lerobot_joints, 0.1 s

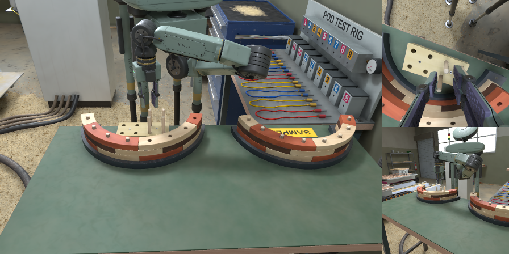R joints -22 106 56 138 55 99 59, 382 -210 110, 1 0 -100, 6 100 0, 30. Torso joints 588. Base. Camera 1244 -490 636, -72 38 -58, 44 90 4
{"j1.pos": -21.5, "j2.pos": 105.8, "j3.pos": 56.2, "j4.pos": 138.0, "j5.pos": 54.5, "j6.pos": 99.3, "j7.pos": 59.1, "grip.pos": 25, "t1.pos": 587.7, "forward.pos": 0.0, "left.pos": 0.0, "turn_left.pos": 0.0}

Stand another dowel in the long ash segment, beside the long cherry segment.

{"j1.pos": -21.6, "j2.pos": 105.5, "j3.pos": 56.6, "j4.pos": 138.4, "j5.pos": 54.5, "j6.pos": 99.0, "j7.pos": 58.8, "grip.pos": 25, "t1.pos": 587.8, "forward.pos": -0.2, "left.pos": -0.1, "turn_left.pos": 0.0}
